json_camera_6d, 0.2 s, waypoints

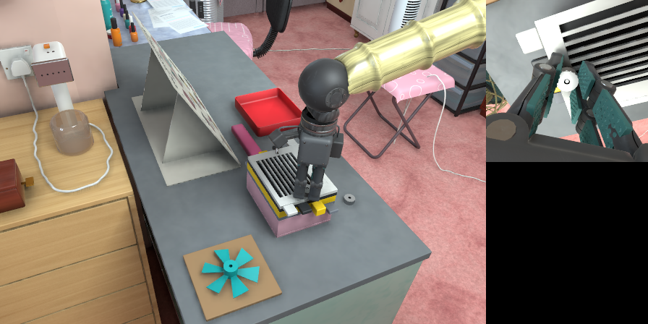R 130 48 843, -2 76 65, 19 -64 75, 21. Base. Camera 705, 2 -76 -65
{"arm": {"position": [0.130, 0.048, 0.843], "rotation": [-0.981, -0.141, 0.132, 0.192, -0.638, 0.746], "gripper": 0.021}, "base": [0.000, 0.000, 0.000]}

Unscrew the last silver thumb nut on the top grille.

{"arm": {"position": [0.129, 0.050, 0.845], "rotation": [-0.984, -0.131, 0.119, 0.176, -0.640, 0.748], "gripper": 0.035}, "base": [-0.001, 0.000, 0.000]}
